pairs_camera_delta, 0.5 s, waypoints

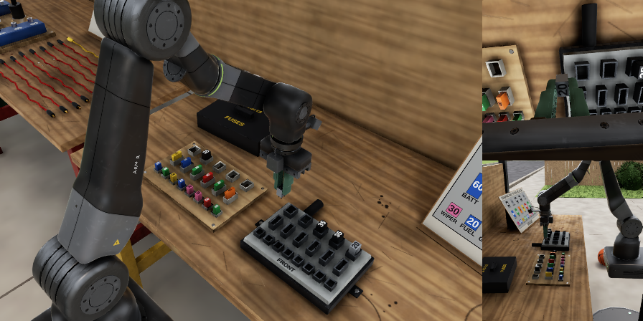R 98 61 1003, 0 76 65, 71 45 -54, 15. Base. Camera 795, -1 -77 -64

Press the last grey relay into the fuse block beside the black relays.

position x=+54 y=+44 z=-35 rotation rx=-0.3 ry=+0.2 rz=-0.2 grip=-15 | base forward=+0 left=+0 turn_left=+0.0
